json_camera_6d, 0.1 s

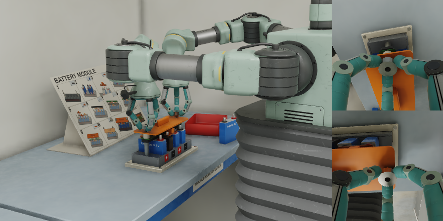R 36 4 1681, 2 97 23, 89 -13 44, 21, tips 0 -19 145, 16 9 145, -16 9 145. L -62 47 1515, 3 97 23, -99 -1 17, 21, tips 0 19 145, 16 -10 145, -15 -9 145. Base. Camera 1392, -2 -97 -23
{"right": {"position": [0.036, 0.004, 1.681], "rotation": [-0.453, -0.196, 0.869, 0.891, -0.127, 0.436], "gripper": 0.021, "thumb": [0.000, -0.019, 0.145], "index": [0.016, 0.009, 0.145], "middle": [-0.016, 0.009, 0.145]}, "left": {"position": [-0.062, 0.047, 1.515], "rotation": [-0.167, 0.232, -0.958, -0.986, -0.014, 0.168], "gripper": 0.021, "thumb": [0.000, 0.019, 0.145], "index": [0.016, -0.010, 0.145], "middle": [-0.015, -0.009, 0.145]}, "base": [0.000, 0.000, 0.000]}

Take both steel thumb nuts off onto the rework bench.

{"right": {"position": [0.036, 0.004, 1.681], "rotation": [-0.870, -0.093, 0.484, 0.493, -0.214, 0.843], "gripper": 0.006, "thumb": [0.000, -0.007, 0.140], "index": [-0.001, -0.002, 0.135], "middle": [0.001, 0.003, 0.136]}, "left": {"position": [-0.062, 0.046, 1.513], "rotation": [0.397, 0.202, -0.895, -0.917, 0.115, -0.381], "gripper": 0.006, "thumb": [0.000, 0.007, 0.139], "index": [0.001, -0.001, 0.137], "middle": [0.000, 0.002, 0.136]}, "base": [0.000, 0.000, 0.000]}
